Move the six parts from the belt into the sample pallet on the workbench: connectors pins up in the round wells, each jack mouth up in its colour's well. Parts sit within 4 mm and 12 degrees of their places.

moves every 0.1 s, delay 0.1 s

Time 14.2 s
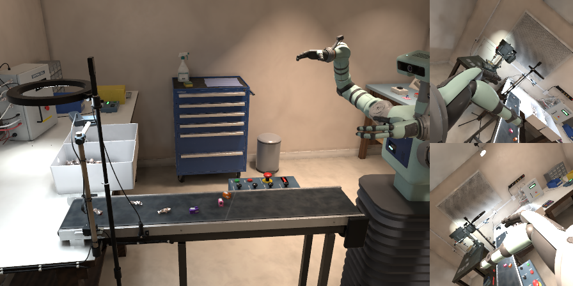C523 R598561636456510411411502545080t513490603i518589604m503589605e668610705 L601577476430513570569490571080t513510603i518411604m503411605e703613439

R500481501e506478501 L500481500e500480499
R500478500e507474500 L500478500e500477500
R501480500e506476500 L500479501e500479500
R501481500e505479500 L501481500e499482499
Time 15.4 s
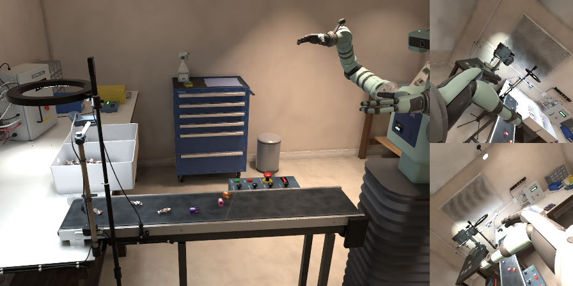C523 R597546636456510411411502545080t513490603i518589604m503589605e674591706 L600562476430513570569490572080t513510603i518411604m503411605e702597438

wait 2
Rm500497500
Ri498500500m500480498
Ri496500500m500457483
Ri495500500m502452463
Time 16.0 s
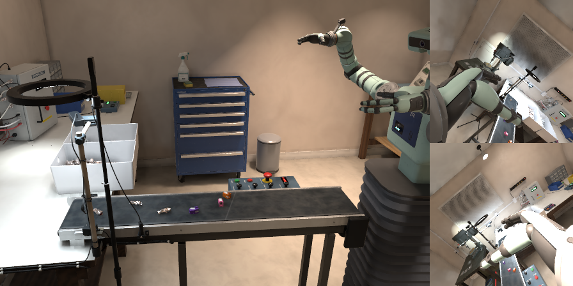C523 R597546636456510411411502545080t513490603i517589604m503578605e674591706 L600562476430513570569490572080t513510603i518411604m503411605e702597438

Rm502468462
Rm502487475
hold
Rm500499495
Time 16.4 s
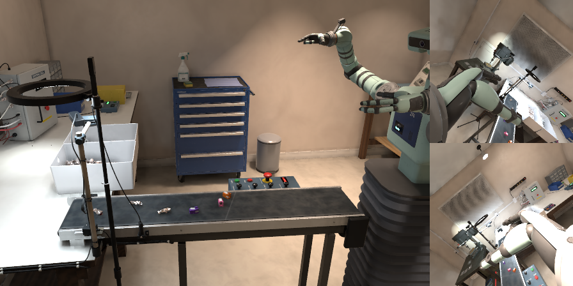C523 R597545636456510411411502545060t513490603i513587604m505537566e674591706 L600562476430513570569490572080t513510603i518411604m503411605e702597438

hold
B500498503
B500494509
B499488517
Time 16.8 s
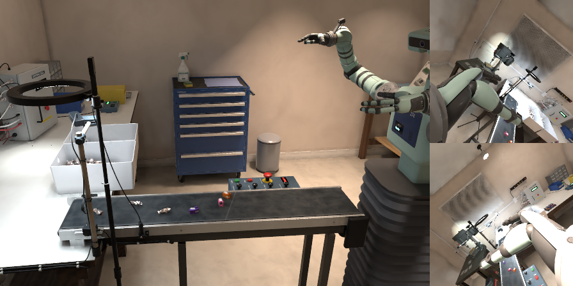C523 R597545635456510411410502544060t513490603i513587604m505537563e673590706 L601562476429513569569490572080t513510603i518411604m503411605e703597439

B499483526
B499478533
B498473540
B498469547
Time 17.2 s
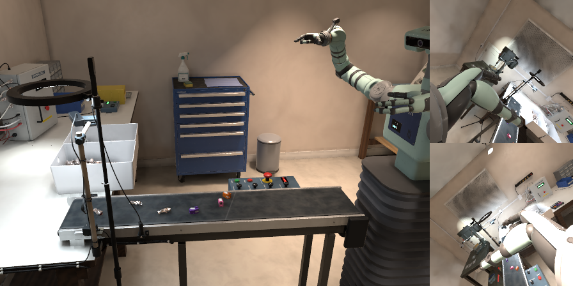C523 R592545634464510407407502536060t513490603i513587604m505537562e664591711 L610562476424513563562490578080t513510603i518411604m503411605e713597447

B499464554
B499460560
B499457565
B499454569
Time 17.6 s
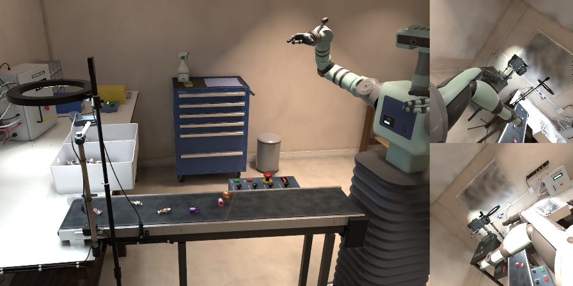C523 R584545632481510402402502520060t513490603i513587604m505537562e642590719 L628562479414513549548490587080t513510603i518411604m503411605e733597466

B499452573
B499449576
B499447579
B499446581
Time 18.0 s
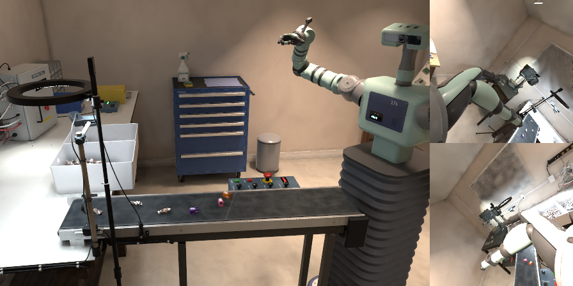C523 R571545626506510401400501494060t513490603i513587604m505537562e602590725 L654562489404513525524490597080t513510603i518411604m503411605e761597508

B499446581
B499446581
B499447581
B499448579
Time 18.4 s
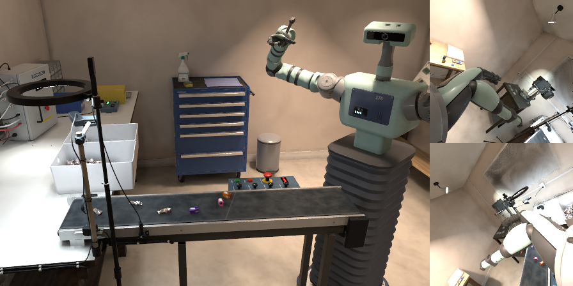C523 R562545618528510405404502472060t513490603i513587604m505537562e575590722 L673562503401513503502490599080t513510603i518411604m503411605e772597539

B499449577
B499451574
B499453570
B499456565
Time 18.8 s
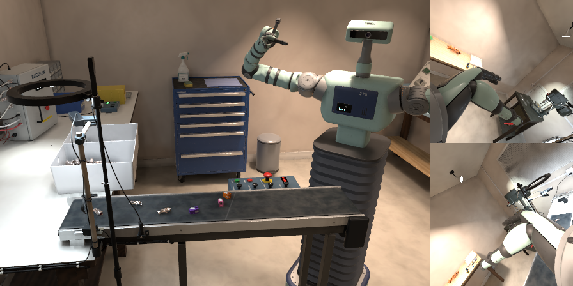C523 R555545608549510414413502451060t513490603i513587604m505537562e543590711 L689562522403513480479490597080t513510603i518411604m503411605e777597580

B499460560
B499463555
B499467548
B499473541
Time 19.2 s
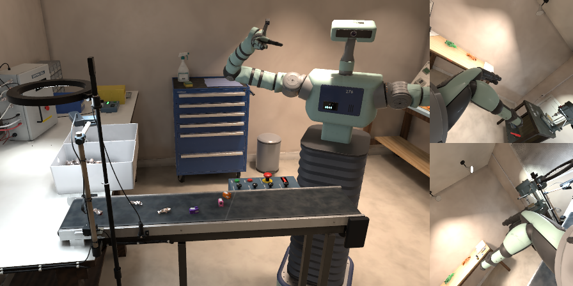C523 R550545598565510425425502434060t513490603i513587604m505537562e515590695 L698562540409513462460490591080t513510603i518411604m503411605e773597619

B499478534
B499482527
B499487520
B499493511
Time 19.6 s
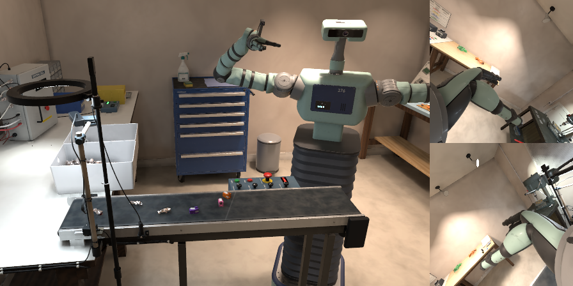C523 R549545593571510431430502428060t513490603i513587604m505537562e507590688 L701562547412513454453490588080t513510603i518411604m503411605e770597632

B499496504
B499493501
B498485502
B496476505
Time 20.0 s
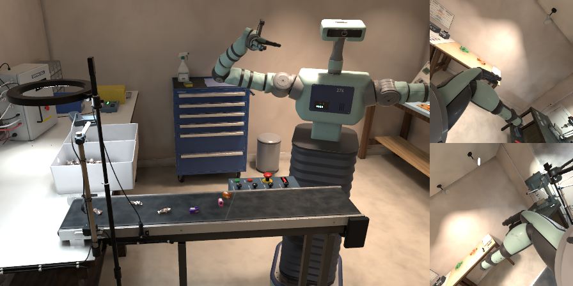C523 R549545592572511432431501427060t513490603i513587604m505537562e502590687 L702563549413513453452489587080t513510603i518411604m503411605e766597637

R491500504500500499500 B494467507
B493458508
B491450509
B490444511
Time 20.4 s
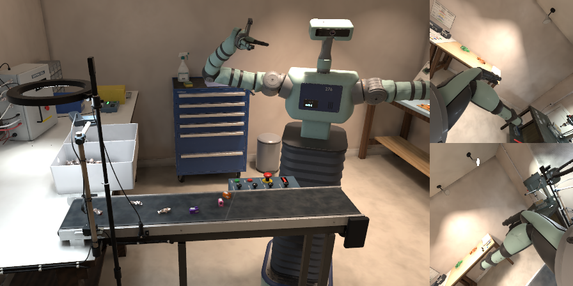C523 R535545598574510433433502426060t513490603i513587604m505537562e490591690 L689562558414513451450490586080t513510603i518411604m503411605e755596644

B490439512
B490436512
B489435512
B489434513
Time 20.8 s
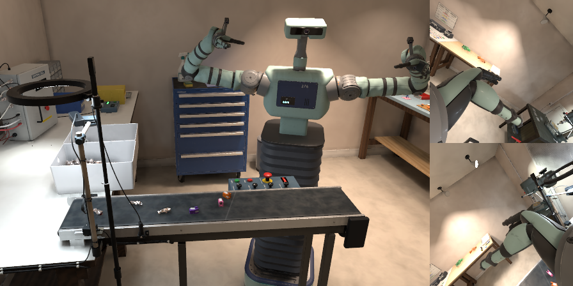C523 R510545608576510436436502423060t513490603i513587604m505537562e459590698 L666562574416513448446490584080t513510603i518411604m503411605e726597665

B489434513
B490436512
R499499501 B490440512
B491446511
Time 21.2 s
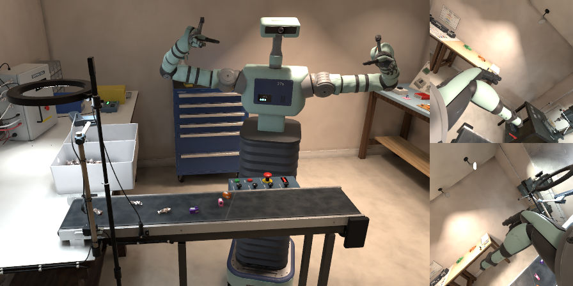C523 R485545616579510439439502421060t513490603i513587604m505537562e432590704 L642562588418513444443490582080t513510603i518411604m503411605e700597681

B492452509
B493459508
B494468506
B496477504
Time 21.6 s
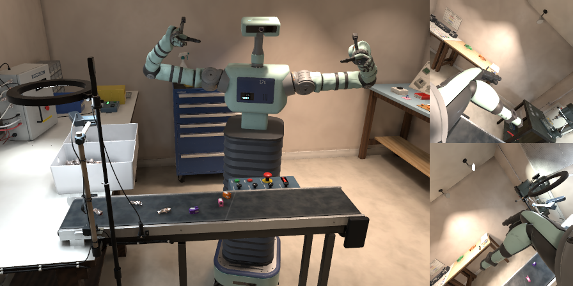C523 R471546620580510441441502419060t513490603i513587604m505537562e418590706 L629562596419513442441490580080t513510603i518411604m503411605e686597689

B498486503
hold
hold
hold
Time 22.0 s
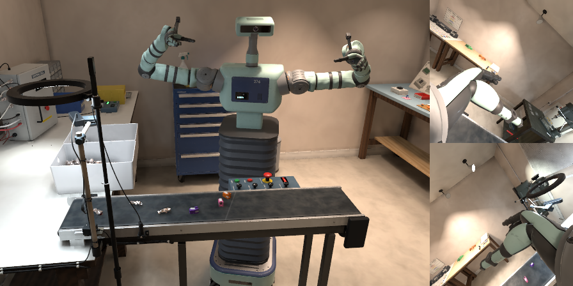C523 R468545621581510442441502419060t513490603i513587604m505537562e411590707 L625562598420513442441490580080t513510603i518411604m503411605e680597692

hold
hold
hold
hold
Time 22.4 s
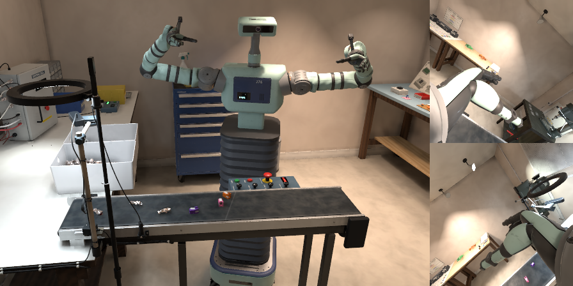C523 R469545620581510442441502419060t513490603i513587604m505537562e412590707 L626562597420513442441490580080t513510603i518411604m503411605e680597692

hold
hold
hold
R502501499501499498500t500503501i500496501 L501501500500501498500
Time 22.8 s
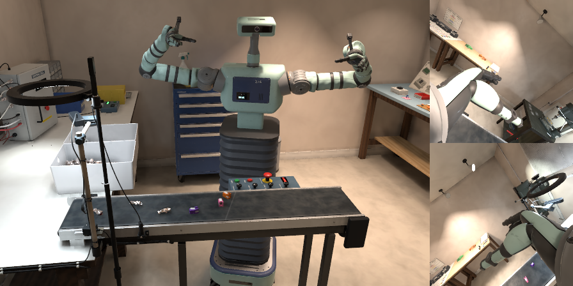C523 R468545620581510442441502419060t513490603i513587604m505537562e411590707 L626562597420513442441490580080t513510603i518411604m503411605e680597692

R501504498503498495500t500509501i500490501 L500504501499502495500
R500509496506497491500t500511501i500488500 L500510501499504489500
R501514494510495486500t500512500i500491499 L500516501498506483500
R503520491513493481500t500511500i500492499 L500523501498509478500
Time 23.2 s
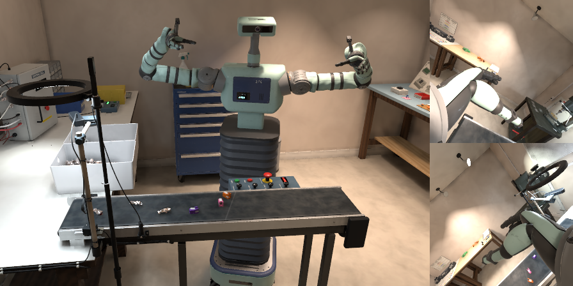C523 R469549619584505445445514417045t513499605i513576606m505537562e411593706 L626566598419523445444498583080t513510603i518411604m503411605e680598693

R505523490516491477500t500512500i500489500 L501528501497511475500
R506524490517491475500t500513500i500488500 L503532501497513473500
R507524490517492475500t500503500i500498500 L504534501497514472500
R507523491518492475500t500507499i500494499m500500498 L505535501496514472500
